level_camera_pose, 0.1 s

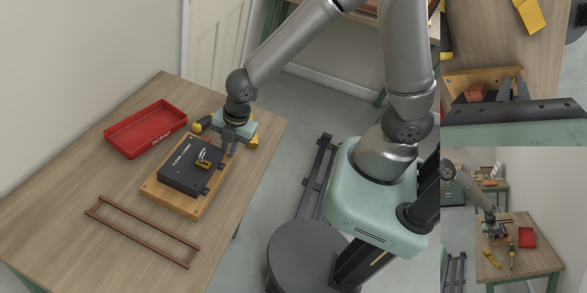R 99 623 588, 0 100 0, 90 0 -43, 13. Camera 665, 9 72 69, 99 -12 0
R525656397500600500590500457013

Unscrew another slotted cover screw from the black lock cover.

R524652397500600500590500456013
